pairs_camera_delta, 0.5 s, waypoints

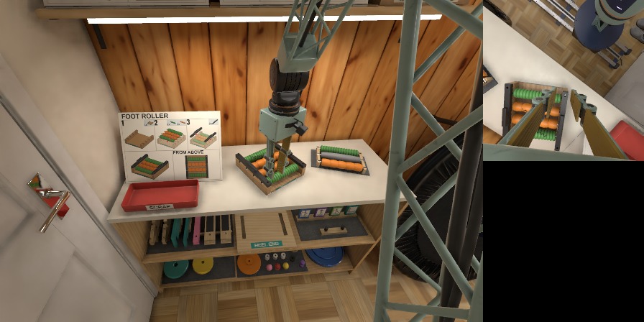R 125 31 769, 0 77 64, -83 36 -43, 40. Base. Head -5 40. Camera 665, 0 -77 -64

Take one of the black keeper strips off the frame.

position x=-87 y=-50 z=+94 rotation rx=+0.1 ry=+0.2 rz=+0.5 | base forward=+0 left=+0 turn_left=+0.0 | head pan=-0.1 tilt=+0.0
